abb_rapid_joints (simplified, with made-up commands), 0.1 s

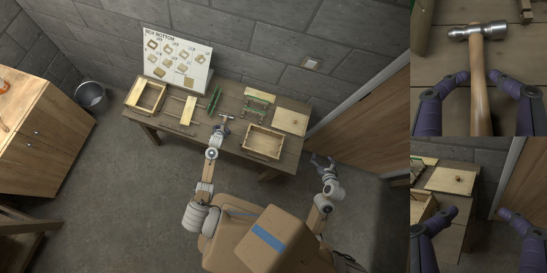R joints 10 -7 -6 120 12 -75 73, 514 -213 206, 81 12 -57, 14 -99 0, 59, tips 0 -38 146, 0 38 147. L joints 18 2 9 77 -8 -53 90, 563 333 19, 66 1 -75, 2 -100 0, 29, tips 0 23 146, 0 -22 147. Torso joints 577. Base. Camera 52 248 1385, 29 12 -95, 34 -94 -1
T_ROB_R: MoveAbsJ [10.0,-7.4,-6.4,120.4,11.6,-75.3,73.5], v10, fine, tool0;
T_ROB_R: g_MoveTo 59.3;
T_ROB_R: Set_thumb [0.0,-38.2,145.9];
T_ROB_R: Set_index [0.0,37.7,146.9];
T_ROB_L: MoveAbsJ [18.1,2.0,9.2,76.9,-7.7,-52.9,89.6], v10, fine, tool0;
T_ROB_L: g_MoveTo 29.2;
T_ROB_L: Set_thumb [0.0,23.5,146.2];
T_ROB_L: Set_index [0.0,-22.3,146.8];
Set_torso [577.4];
Set_base [0.0,0.0,0.0];

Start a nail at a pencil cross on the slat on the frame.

T_ROB_R: g_MoveTo 58.8;
T_ROB_R: Set_thumb [0.0,-38.0,145.8];
T_ROB_R: Set_index [0.0,37.3,146.9];
T_ROB_L: g_MoveTo 19.2;
T_ROB_L: Set_thumb [0.0,18.3,146.2];
T_ROB_L: Set_index [0.0,-17.4,146.9];
